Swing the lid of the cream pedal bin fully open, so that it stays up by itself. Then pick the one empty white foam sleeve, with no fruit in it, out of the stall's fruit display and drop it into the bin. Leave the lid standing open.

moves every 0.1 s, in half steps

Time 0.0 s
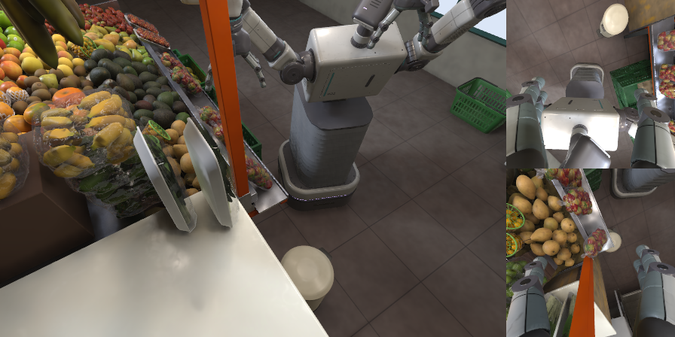C552 R484613409500600500599500512126t500425646i512574647m488574647e479595495 L597602435500600500401500489126t500575645i512426647m488426647e672588472

R502496503 L502498503
R496496505496496500500t500506500i500494500m500494500 L502510496501500502500
R487494505486492499500t500512500i500489500m500489500 L500530484503500505500
R476492507476486498500t500511500i500489500m500489500 L498558469503500510500
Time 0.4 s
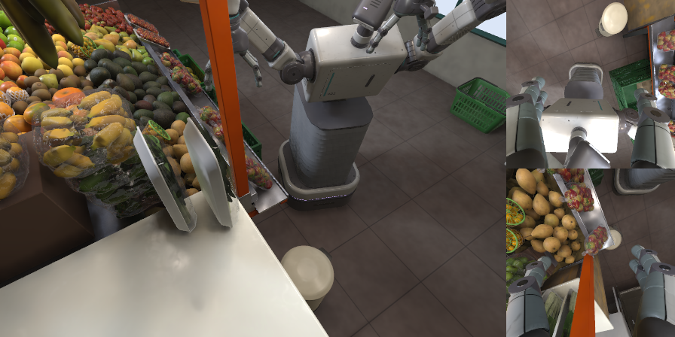C552 R482613409501600494599500515114t500434646i512565647m488565647e477596497 L597606432498600502401498489126t500575645i512426647m488426647e673589471

R466490509467482499500t500509499i500490499m500490499 L495582456504498514500
R453488511459480501500t500507500i500489500m500489500 L496602449506498518500e544544456
R445486514455478503500t500506500i500489500m500489500 L496612446508498521500e547550454
R432478522456480508500t500506500i500488500m500488500 L497616448506496522500e550556454
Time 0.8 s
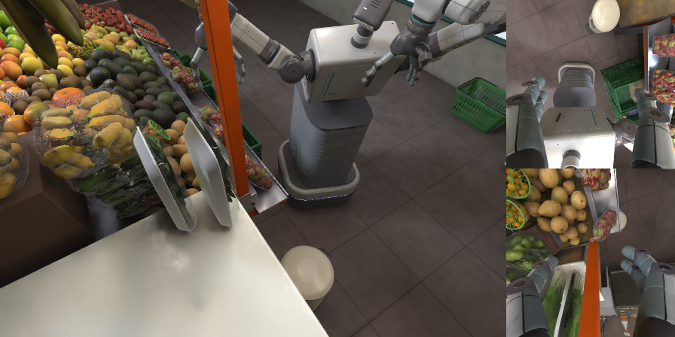C552 R472611411503594466596508529092t500443646i512552647m488552647e467607507 L595627422485599506402486487126t500575645i512426647m488426647e682597463

R415470536458486516500t500506500i500496500m500496500 L498620450506494522500e550562454
R401468549467496519500t500507500i500496500m500496500 L499622454506494522500e546568456
R394470556477504520500t500508500i500497500m500497500 L500622456505494525500e544570460
R385476554485514518500t500501500i500496500m500496500 L500628456504494526500e542576461
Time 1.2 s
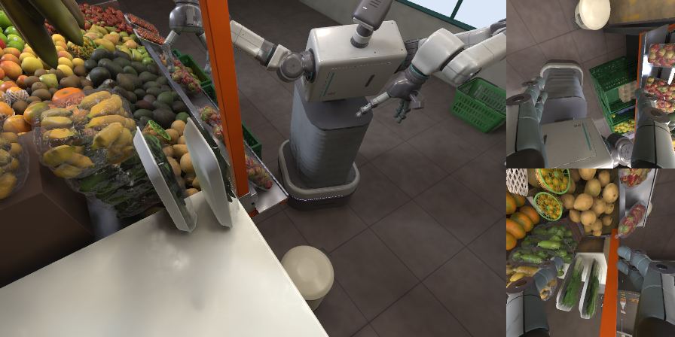C552 R451605420492584447593526527078t500451646i512546647m488546647e460619518 L594653412469595509406471482126t500575645i512426647m488426647e692610454

R385482549491522517500t500509500i500488499m500488499 L501624458503492524500e541576467
R382486544495530515500t500502500i500499500m500499500 L498624462503490524500e536578470
R381488542495534512500t500506500i500497500m500497500 L499626463503490524500e538580473
R389488540498538508500t500499499i500505500m500505500 L501626467501490525500e533584478
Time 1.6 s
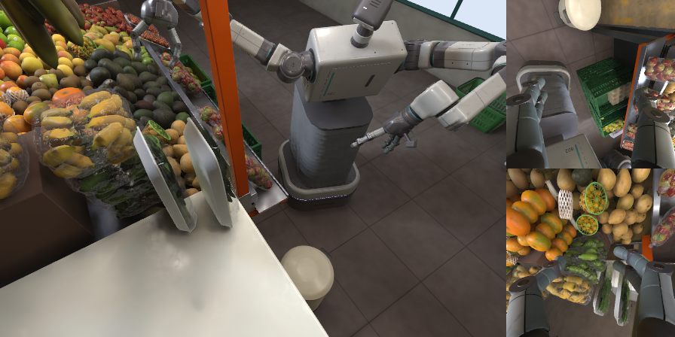C552 R426603428474580447594535507068t500456646i512541647m488541647e461621524 L593679404453588509413457475126t500575645i512426647m488426647e700626449

R400486538500540507500 L502626468501488525500
R422482537502538508500t500498500 L502628471498486524500
R449482532504530507500 L500630472498484524500
R472484523503520505500 L500632477497484523500e521594492
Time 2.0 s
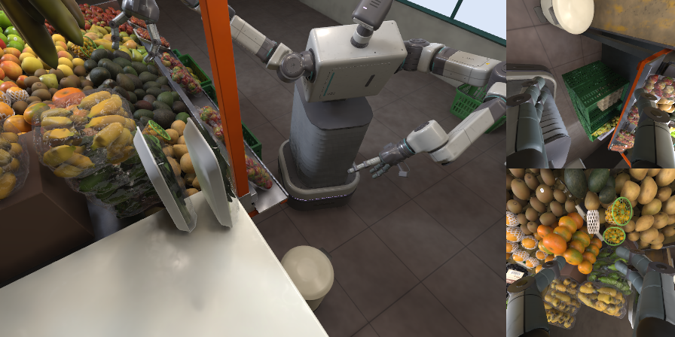C552 R411600435459580456591538485074t500454646i512545646m488545646e464616525 L592706397438579504425443467126t500575645i512426647m488426647e707644446

R488492512 L501630478495482524500e517592497
L500632481494480522500
R502496503 L501626483493478520500
L502632487492476518500
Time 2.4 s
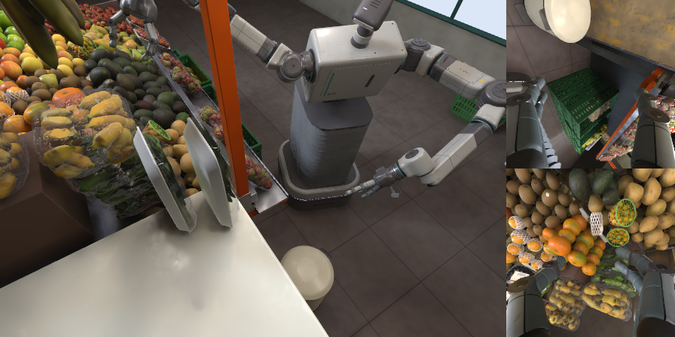C552 R409600436458580457591539483074t500454646i512545646m488545646e465615525 L592733393428569491439431460126t500575645i512426647m488426647e710663446

L501632490491474517500
L499632491491472512500
L499634494490470511500
L499630498487468510500
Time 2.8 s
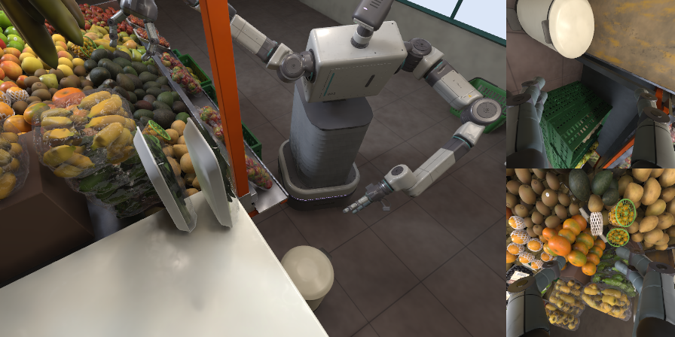C552 R410600436458580457591539484074t500454646i512545646m488545646e465615525 L591761390425561473454424454126t500575645i512426647m488426647e709684450

L501630502489466509500
L500630504487462505500
L500632507486460504500e454596532
L502622511485460502500e448594538
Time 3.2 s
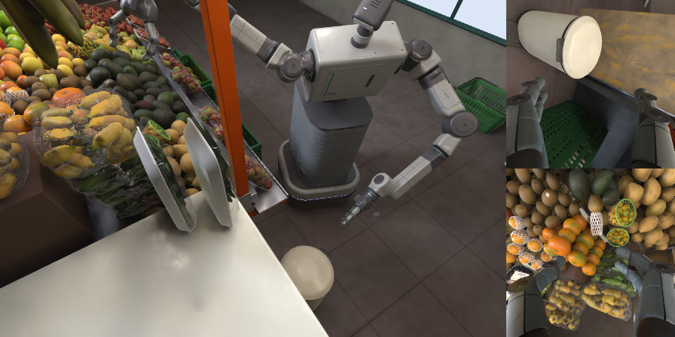C552 R410600436458580457591539484074t500454646i512545646m488545646e465615525 L591785390432555452468419452126t500575645i512426647m488426647e703704456

L505616516486462499500e446590541
L505594516487466498500
L505576516489472497500
L505544509492482498500
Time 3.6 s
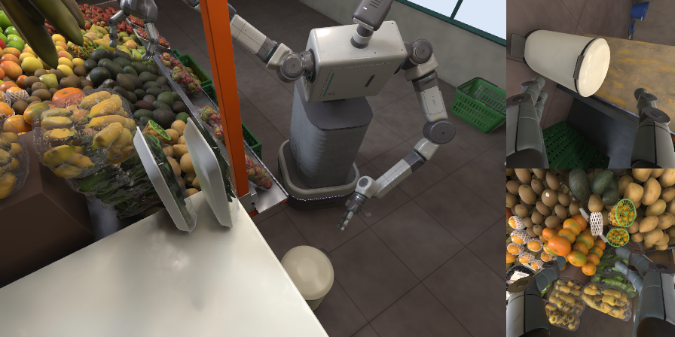C552 R410600436458580457591539484074t500454646i512545646m488545646e465615525 L593807393447550432479414453126t500575645i512426647m488426647e694720464

L503518505
hold
hold
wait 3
R503494505 L501494502
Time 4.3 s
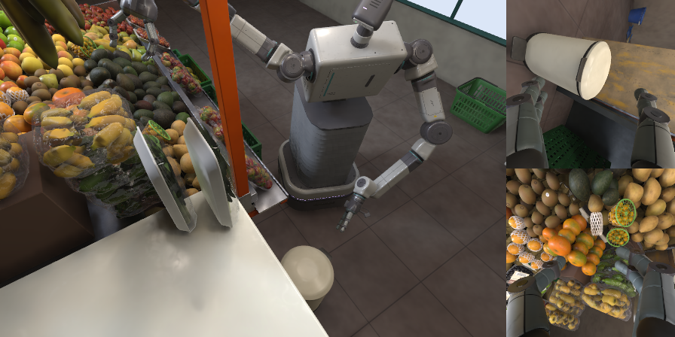C552 R410600436458580457591539484074t500454646i512545646m488545646e465615525 L593808393448550431480414453126t500575645i512426647m488426647e692722465

hold
L501494502
R504496502
hold
hold
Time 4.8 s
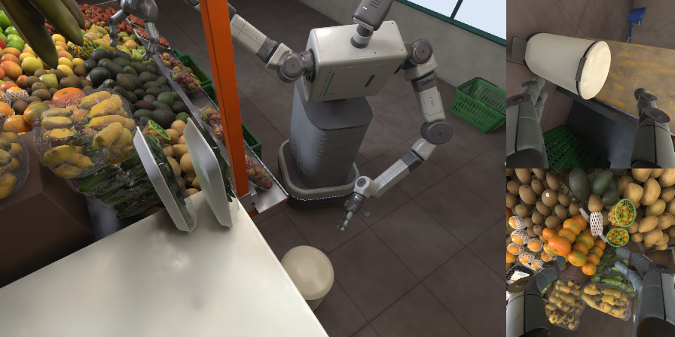C552 R410600436458580457591539484074t500454646i512545646m488545646e465615525 L593807393448550431480414453126t500575645i512426647m488426647e692721465

R503502501 L499504503e497512506
R502516496501502502500e509508492 L500520504503500501500e503542521
R503534494503502501500e518522487 L500540507e509576532
R505548492e521538485 L501556506e511594535
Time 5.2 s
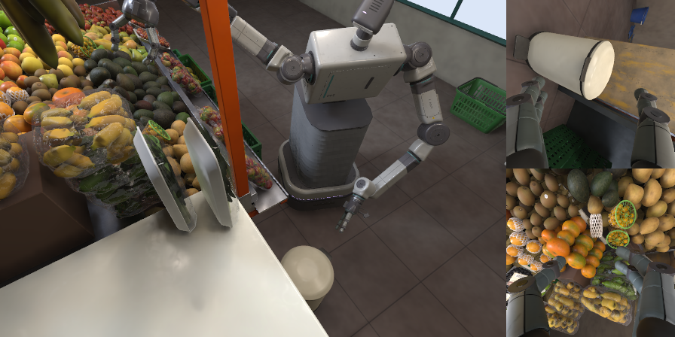C552 R410604435457580458590540483074t500454646i512545646m488545646e466617524 L593812394448551432480415452126t500575645i512426647m488426647e693729469

R504556495e519550489 L501560502e506598534
R501552502e517550490 L501552502e507588524
R500540507e517546485 L501540502e511576514
R501534509500500500500e517546481 L501534502e512572509
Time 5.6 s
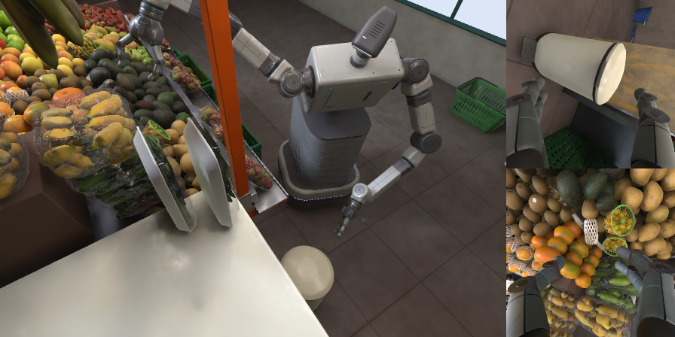C552 R410615433457580459590540483074t500454646i512545646m488545646e470627522 L593824395448551432480415452126t500575645i512426647m488426647e695747474

R502534508e518546480 L502534499e512574512
R503530510e521544481 L501526495e512570509
R501518513497500499500e523538477 L501514495497498499500e517566506
R500500516e518518487 L501496495e510540506
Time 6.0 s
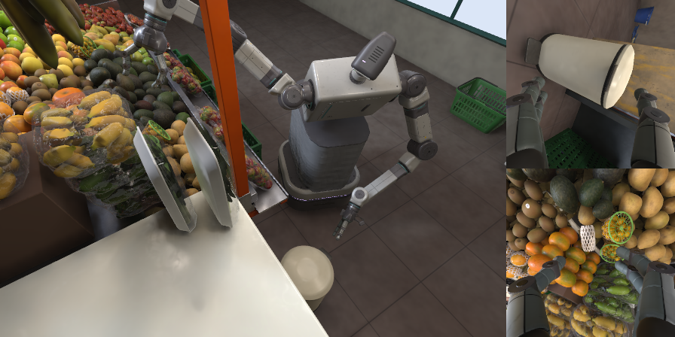C552 R410622435457580458590539483074t500454646i512545646m488545646e474636519 L593831394448551431480415452126t500575645i512426647m488426647e698761476

Le501514506
R502490511498500501500 L500488500498500501500
R502500503
hold
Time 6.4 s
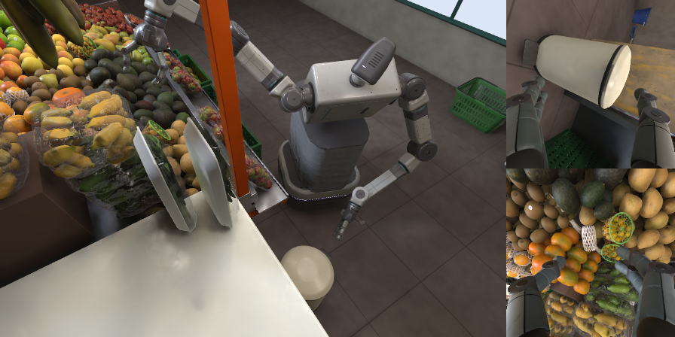C552 R410621437457580457590539483074t500454646i512545646m488545646e476637519 L593829394448550431480414453126t500575645i512426647m488426647e699763477

L499506498
R502498499 L495524496
R502496503 L490546494
L482570492
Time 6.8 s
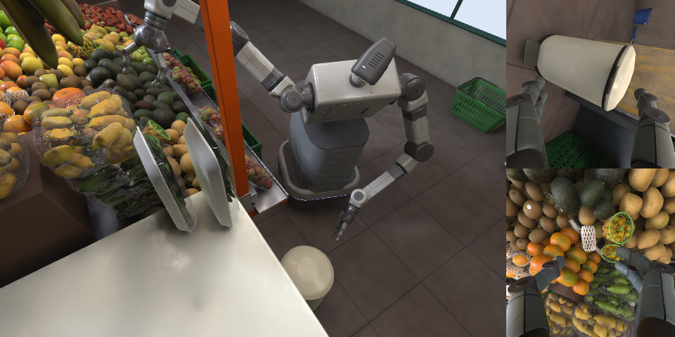C552 R410622436457580457590539483074t500454646i512545646m488545646e476637519 L592834393448550431480414453126t500575645i512426647m488426647e695765478

L477586488e426524493
L469588483500502500500
L465572476
L459540471
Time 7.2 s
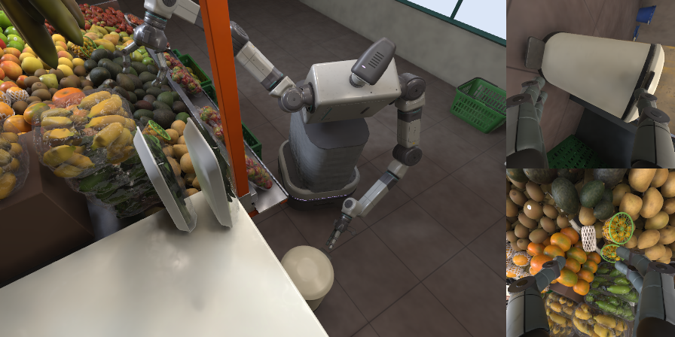C552 R410622436457580457590539483074t500454646i512545646m488545646e476637519 L586851389448550431480414453126t500575645i512426647m488426647e680768472

L461506470
L472476480
L486454492
L496436500
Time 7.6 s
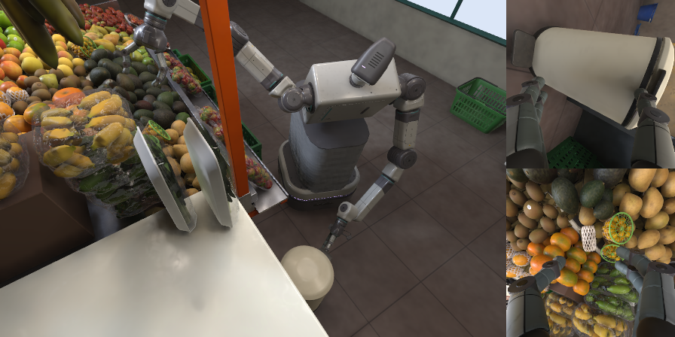C552 R410622436457580457590539483074t500454646i512545646m488545646e476637519 L580849385448550431480414453126t500574646i512426647m488426647e675768471

L498420497
L493406492e534494499
L487396487t500502499e545476462
L480394482e535468445
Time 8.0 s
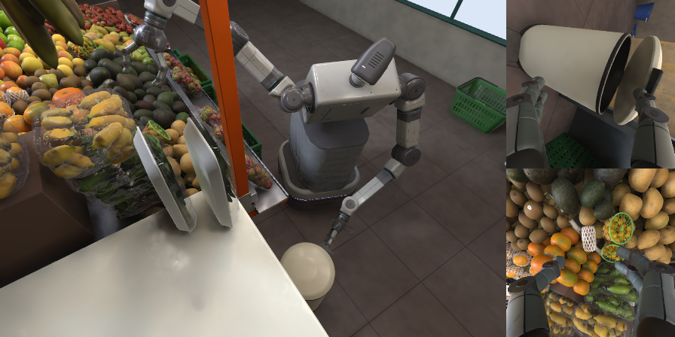C552 R410622436457580457590539483074t500454646i512545646m488545646e476637519 L578831383447550431480414453126t500573646i512426647m488426647e682767472

L473398479t500503499e521468441
L465394472500500500500e507464433
L460400468501502497500
L454404462502506496500t500503499
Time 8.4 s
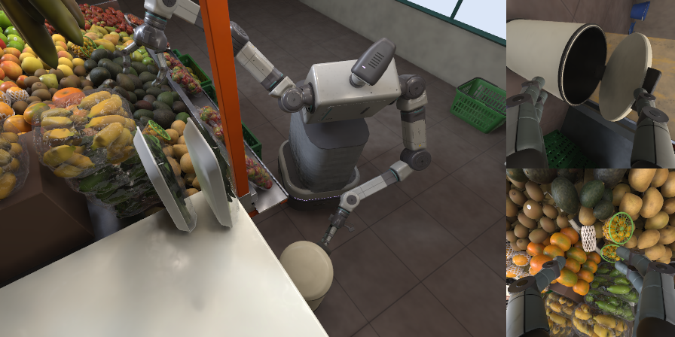C552 R410622436457580457590539483074t500454646i512545646m488545646e476637519 L572811377448551432479415453126t500574646i512426647m488426647e685760459

L450408458504508495500
L443412450503508494500t500503498
L441422447503506494500
L435430441503506494500
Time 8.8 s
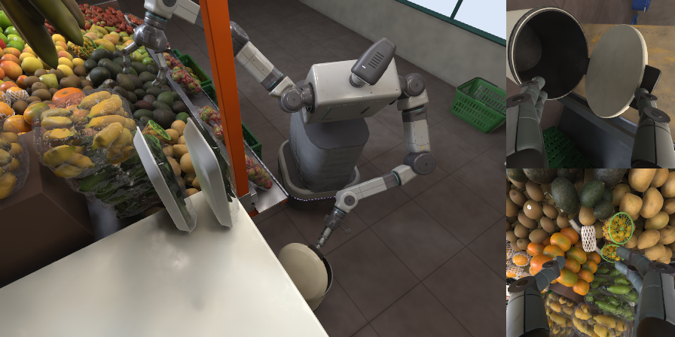C552 R410622436457580457590539483074t500454646i512545646m488545646e476637519 L560794368446555436473417452126t500576645i512426647m488426647e678749444

L431438438503506494500
L427446436502508496500
L428456438502506496500t500501500
L436468443502506496500
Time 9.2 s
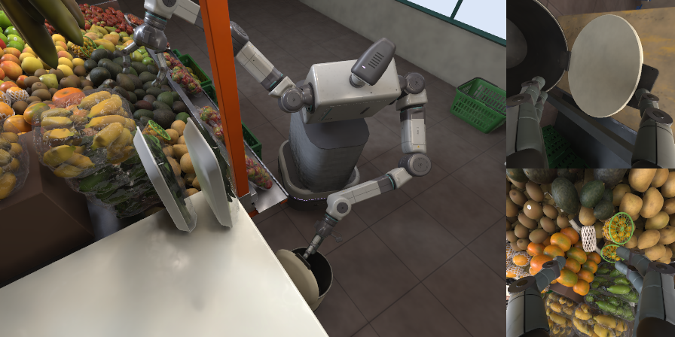C552 R410622436457580457590539483074t500454646i512545646m488545646e476637519 L545784355445558439468419452126t500577644i512426647m488426647e662738433

L444478452502504496500
L455488459502502496500t500499501
L455490464501502497500
L460492468t500498501
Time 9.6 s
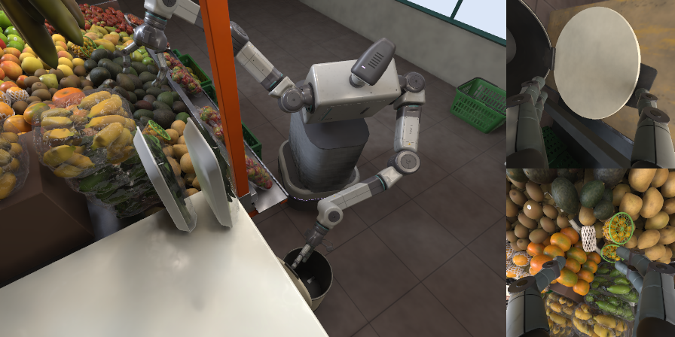C552 R410622436457580457590539483074t500454646i512545646m488545646e476637519 L534782345445560442464420451126t500576645i512426647m488426647e647730430

L466494474
L483496487
L500496500
L518494515
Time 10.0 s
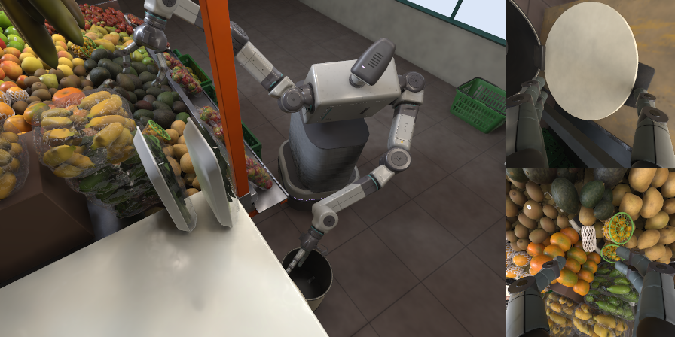C552 R410622436457580457590539483074t500454646i512545646m488545646e476637519 L530781342445560442464420452126t500574646i512426647m488426647e640728431

R503496501 L532494527
L550486542501494502500
L560480550502490503500
R502496503 L564474553502486503500
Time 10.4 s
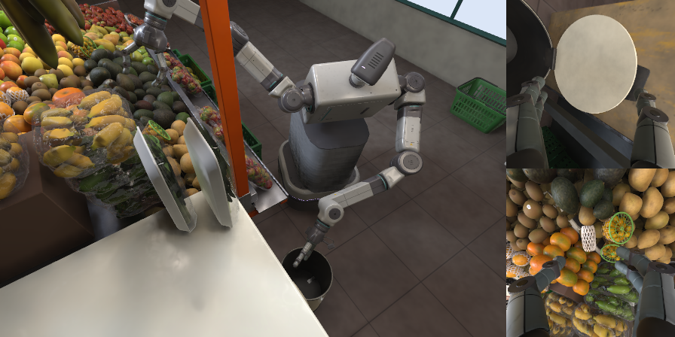C552 R410622436457580457590539483074t500454646i512545646m488545646e476637519 L539779349447560440467420450126t500575646i512426647m488426647e653732429

L560474550502484503500
L547478540502486503500
L531482528502490503500
L516490516
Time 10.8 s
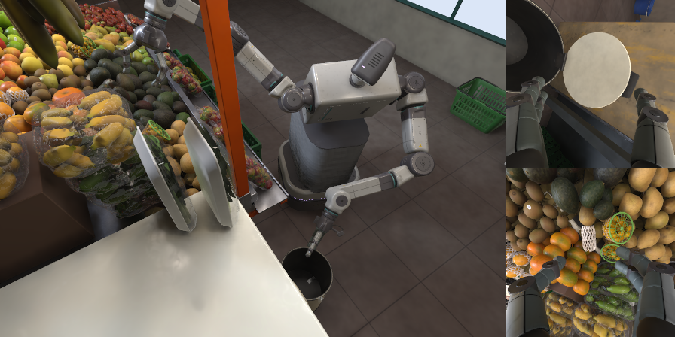C552 R410622436457580457590539483074t500454646i512545646m488545646e476637519 L548775357451560436474420446126t500575646i512426647m488426647e665735431

hold
L503496501
hold
R501498502499500498500 L507496500
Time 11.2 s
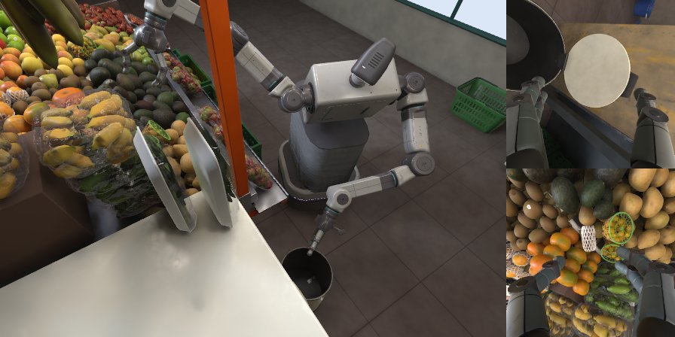C552 R410622436457580457590539483074t500454646i512545646m488545646e476637519 L549775357452560436474420445126t500575646i512426647m488426647e666736431

R493504492492494495500e477518485 L525494495
R482514481486488492500e458538476 L548492488
R469524467478482487500e447552469 L574490480
R465528460477480485500 L590488475
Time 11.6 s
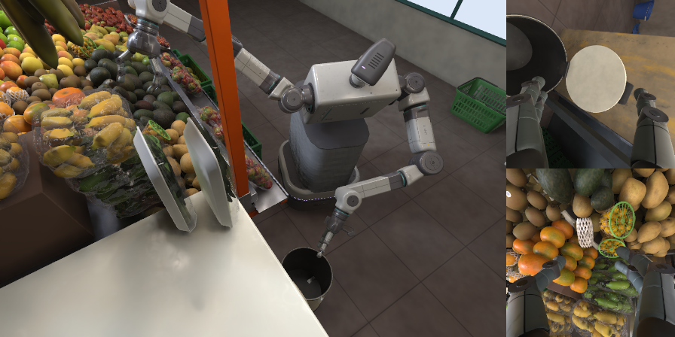C552 R405626430468577445594531488074t500454646i512545646m488545646e469644516 L560774354452560436474420445126t500575646i512426647m488426647e674735431

R475520470486490496500 L599486471
R485518483500504507500 L604486471
R488530491514514512500 L607486472
R481546491525520511500 L601488475
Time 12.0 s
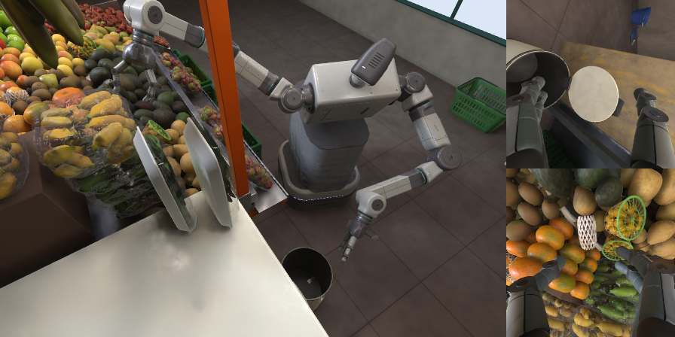C552 R401632426463577448593535486074t500454646i512545646m488545646e466647515 L581772348452560436474420445126t500575646i512426647m488426647e690731433

R479550492526518508500 L596488474
R484538496520514507500 L590488475
R492518502509508504500 L572490481
L555490486
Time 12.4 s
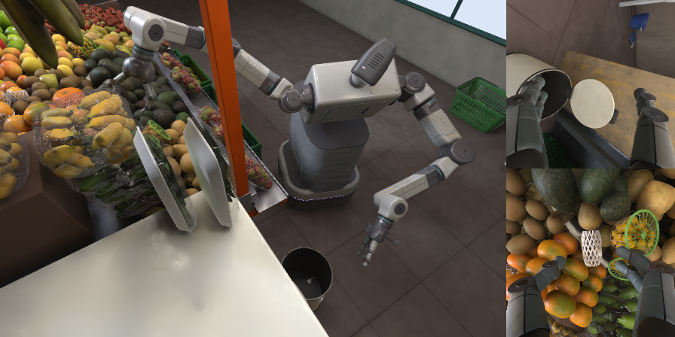C552 R397639425456581461590540482074t500454646i512545646m488545646e467644513 L598770343452560436474420445126t500575646i512426647m488426647e703725436

L529492494e510496506
hold
hold
hold
hold
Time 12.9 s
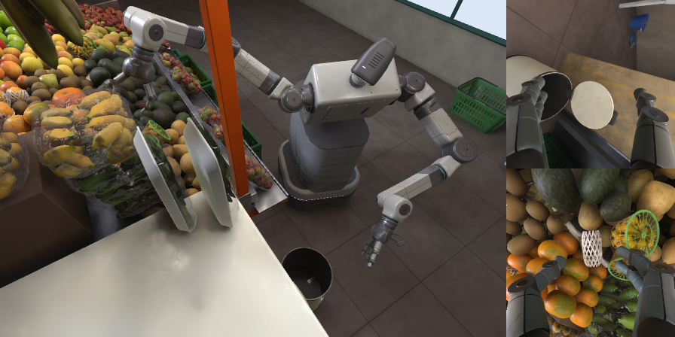C552 R398639425456581461590540482074t500454646i512545646m488545646e467644513 L600770342452560436474420445126t500575646i512426647m488426647e705725438

hold
hold
R504494502
L501498502
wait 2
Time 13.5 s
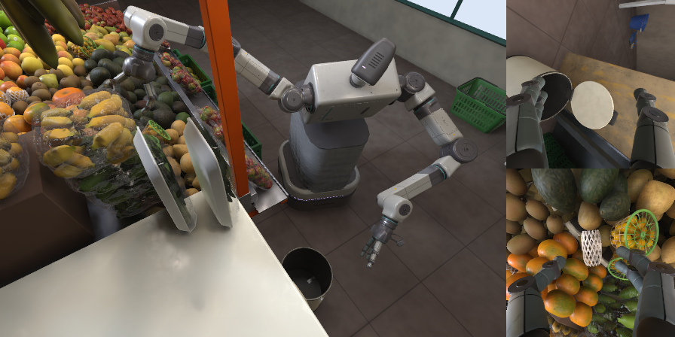C552 R398639425456581461590540482074t500454646i512545646m488545646e467644513 L600770342452560436474420445126t500575646i512426647m488426647e705725438

R500498500i500499500m500499500
R491510489498496501500t500505500i500495500m500495500
R482524473496492500500
R474540460495490499500i500496500m500496500
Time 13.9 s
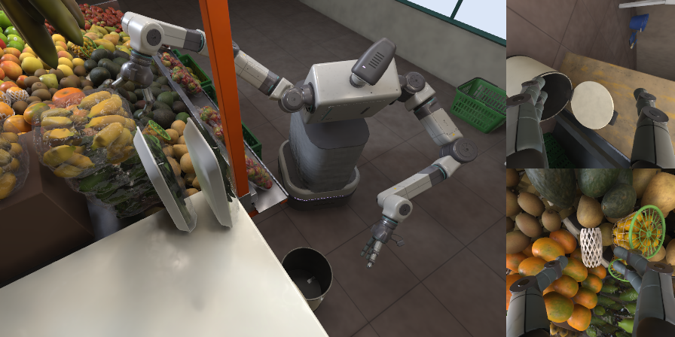C552 R396642422457581459590540484067t500457646i512541646m488541646e466646512 L600770342452560436474420445126t500575646i512426647m488426647e705725438

R469548456493490500500t500502500
R471548459496492500500t500506499i500495500m500495500
R475544466496494500500t500502500i500499500m500499500
R480538474t500505500i500496500m500496500 L501494502500500500500
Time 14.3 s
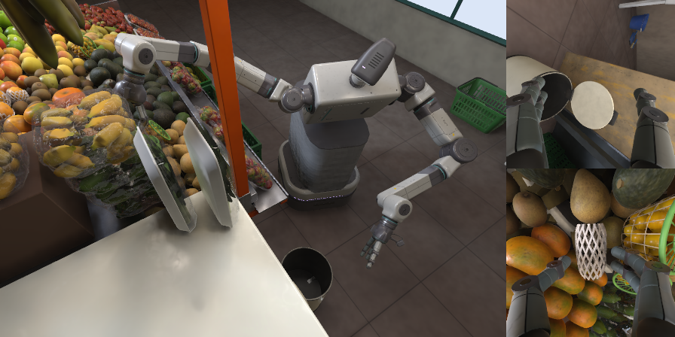C552 R390652413461580454591539488059t500462645i512538646m488538646e461651507 L600770342452560436474420445126t500575646i512426647m488426647e705725438

R484532481t500504500i500496500m500496500 L501496502
R492516491t500505500i500495500m500495500 L501496502
R499504498t500505500i500495500m500495500
Rt500505500i500495500m500495500
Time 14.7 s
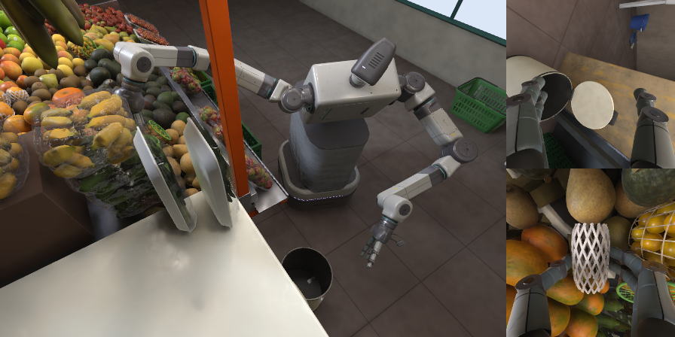C552 R387657410461579453591539489048t500467646i512532646m488533647e460653506 L600770342452560436474421445126t500575646i512426647m488426647e705725437

Rt500501500i500495500m500495500
Ri500500501m500495500
Ri500501500m500495500
Rm500495500
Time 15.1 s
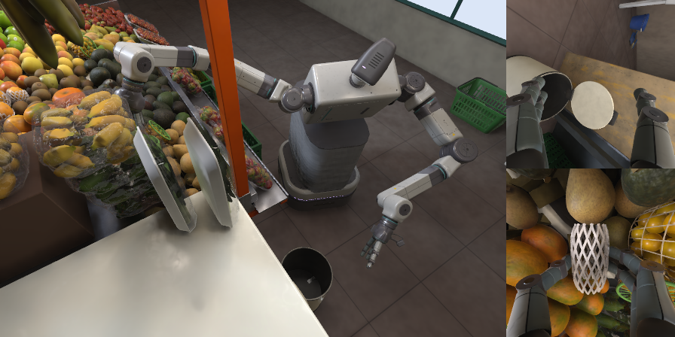C552 R387657410461579453591539489046t500467646i512532647m488528647e460654506 L600770342452560436474421445126t500575646i512426647m488426647e705725437

R503492505t500503499i500497499m500499499
R509478511t500507499i500494499m500497499
R516460519t500510498i500492499m500495499
R526440529m500494499
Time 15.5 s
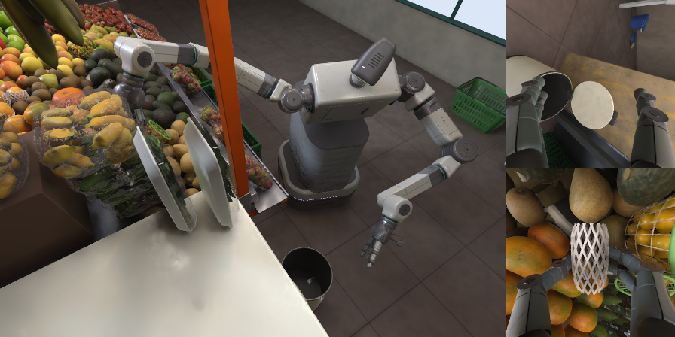C552 R389652413461579453591539489043t500468645i512530647m488528646e461652507 L600770342452560436474421445126t500575646i512426647m488426647e705725437

R534430533t500509498m500493499
R543424537
R551424539
R555426537
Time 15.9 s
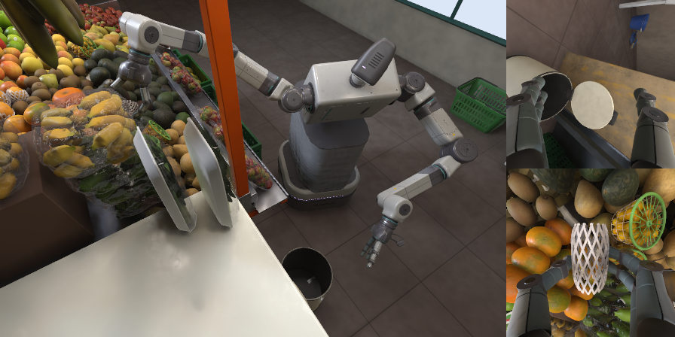C552 R398638420460579453591539488043t500469645i512530647m488527647e465646510 L600770342452560436474421445126t500575646i512426647m488426647e705725437

R554430536
R542444528
R532460523
R517478513e503494494
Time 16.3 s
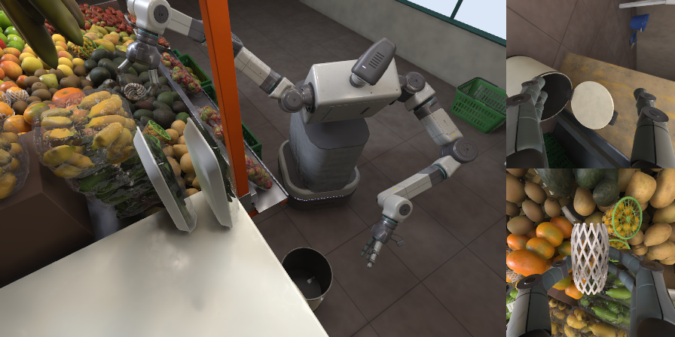C552 R406628425460579453591539489043t500469645i512530647m488527647e470641513 L600770342452560436474421445126t500575646i512426647m488426647e705725437

Re497500490
hold
hold
hold
hold
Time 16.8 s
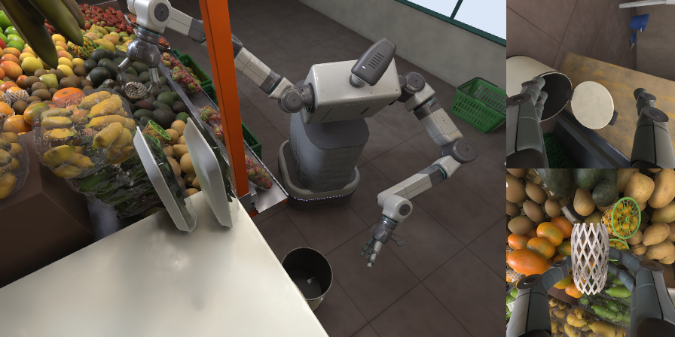C552 R406627425461579453591539489043t500469645i512530647m488527647e469641513 L600770342452560436474421445126t500575646i512426647m488426647e705725437

R502492503 L501492502
R502480508e501478502 L501476502e494476501
R503464512e501458513 L501458502497500499500e490452506
R500448516498500501500e498438520 L501438502e483428510
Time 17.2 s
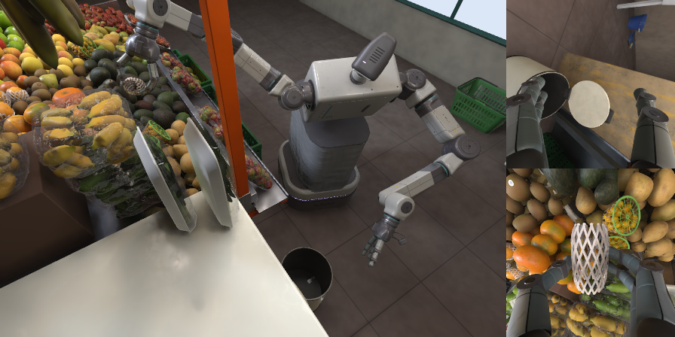C552 R406622426461579453591539488043t500469645i512530647m488527647e470637514 L600764342452559435474420446126t500575646i512426647m488426647e705720438

R500442512e497432515 L500440504e481424511
R502440503497500499500e498430508 L501440502e481422511
R503448498e495434508 L503450501500500500500e481428511
R502452499e494438510 L503454501e479430512
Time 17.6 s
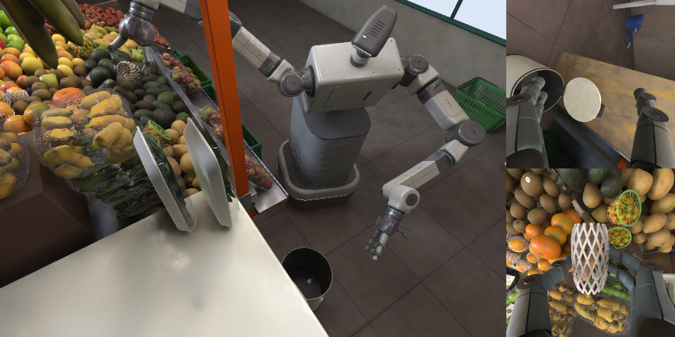C552 R406612427461579452592538488043t500469645i512530647m488527647e470623518 L600753342452559435473420446126t500575646i512426647m488426647e702704441

R503456501e493440511 L501456502e477434512
R502454503e494440510 L501456502e477434512
R504454502e493440509 L501456502e477434512
R503454501e494440506 L502458503e476434510
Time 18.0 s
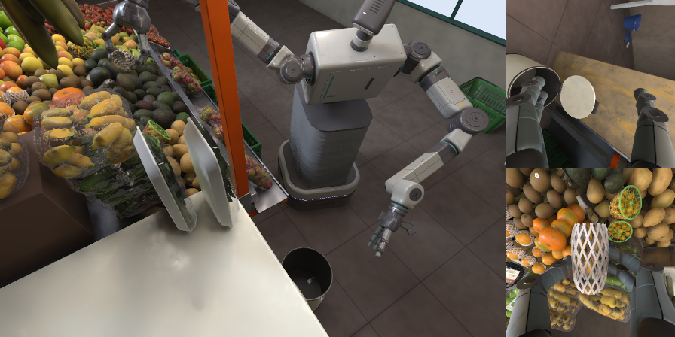C552 R406603427461579452592538488043t500469645i512530647m488527647e469611522 L600743342452559435474420446126t500575646i512426647m488426647e698691443

R503456498e494440506 L501458502e476434510
R502456499501500502500e493442504 L502462503e476436510
R503460498e493444504 L500462504e473438509
R503456498e497440502 L501460502503500501500e473432509
